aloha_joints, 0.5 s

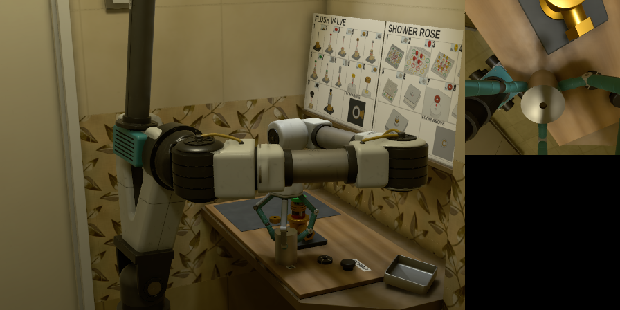R joints 97 34 -94 121 -91 87 -24, 375 -35 47, 0 0 -100, 36 -93 0, 50, tips 0 -31 173, 28 17 175, -27 16 174. Torso joints 269. Camera -503 -1278 727, 49 83 -27, 86 -51 -2
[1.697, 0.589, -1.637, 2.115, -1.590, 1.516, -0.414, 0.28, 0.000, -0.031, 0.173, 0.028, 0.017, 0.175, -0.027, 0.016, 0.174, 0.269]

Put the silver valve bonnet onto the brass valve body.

[1.773, 0.555, -1.567, 2.058, -1.480, 1.582, -0.438, 0.20, 0.000, -0.019, 0.170, 0.011, 0.007, 0.168, -0.012, 0.007, 0.169, 0.268]
